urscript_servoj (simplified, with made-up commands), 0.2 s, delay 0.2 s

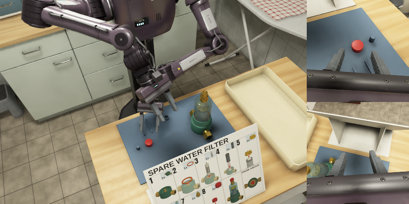R joints 134 39 -126 108 -46 1 -38, 605 -122 321, 59 22 -77, 32 -95 -3, 50. L joints 41 14 -86 97 8 -60 -122, 472 -159 59, 68 -39 -63, -50 -87 0, 58. Torso joints 758. Base. Camera 1099 -322 1046, -60 19 -78, 38 92 -7
right: servoj([2.3393, 0.6756, -2.2059, 1.8792, -0.7977, 0.0114, -0.6686])
right: rq_move(139)
left: servoj([0.7095, 0.2387, -1.5090, 1.6967, 0.1426, -1.0447, -2.1351])
left: rq_move(121)
set_torso([0.758])
set_base([0.000, 0.000, 0.0000])

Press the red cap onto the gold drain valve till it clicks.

right: servoj([2.2665, 0.8502, -2.1497, 1.8975, -0.7591, -0.0682, -0.8941])
left: servoj([0.7096, 0.2408, -1.5096, 1.6977, 0.1435, -1.0436, -2.1349])
set_base([0.000, 0.000, 0.0001])
